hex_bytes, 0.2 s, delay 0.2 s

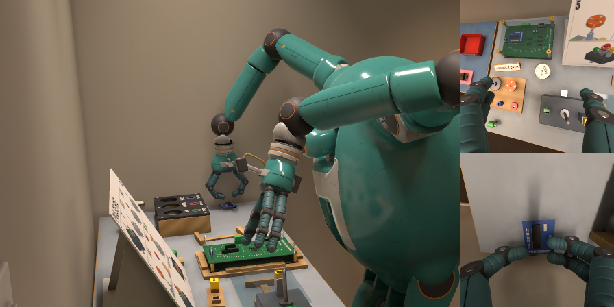R -45 570 2299, 0 100 6, -96 2 -27, 25, tips 0 -22 129, 12 20 130, -12 20 131. L 20 398 1286, -39 87 -30, -21 23 95, 126, tips 0 75 145, 12 -74 147, -12 -74 147. Base. Camera 600, -1 18 98, 100 7 0

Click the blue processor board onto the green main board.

802806860800800800CC7800800800800800800800800800800800800800800800000800800800800800800800800800800800800
